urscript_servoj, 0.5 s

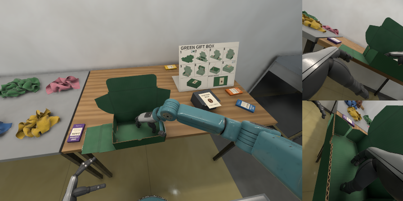R joints 51 28 -68 95 48 -53 2, 471 -32 797, 1 1 -100, 54 84 1, 70, tips 15 3 124, 21 88 126, 4 88 125. L joints -33 28 -11 101 1 26 87, 303 197 774, 46 -85 -28, -89 -44 -13, 96, tips 16 12 123, 22 -106 124, 4 -106 125. Torso joints 304. Base. Head -8 47. Camera 147 -12 1359, 68 -10 -73, -15 -99 0
servoj([0.8845, 0.4842, -1.1805, 1.6624, 0.8453, -0.9227, 0.0382]) # right
rq_move(70) # right
set_thumb([0.015, 0.003, 0.124]) # right
set_index([0.021, 0.088, 0.126]) # right
set_middle([0.004, 0.088, 0.125]) # right
servoj([-0.5726, 0.4922, -0.1882, 1.7628, 0.0155, 0.4617, 1.5178]) # left
rq_move(0) # left
set_thumb([0.016, 0.012, 0.123]) # left
set_index([0.022, -0.106, 0.124]) # left
set_middle([0.004, -0.106, 0.125]) # left
set_torso([0.304])
set_base([0.000, 0.000, 0.0000])
set_head([-0.1477, 0.8205])

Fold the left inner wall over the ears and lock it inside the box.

servoj([0.8746, 0.4816, -1.1900, 1.6430, 0.8397, -0.9121, 0.0275]) # right
rq_move(74) # right
set_thumb([0.015, 0.005, 0.125]) # right
set_middle([0.004, 0.089, 0.125]) # right
servoj([-0.3303, 0.4180, -0.2747, 1.4502, -0.0066, 0.6459, 1.5903]) # left
set_index([0.021, -0.107, 0.124]) # left
set_base([0.000, 0.000, 0.0005])
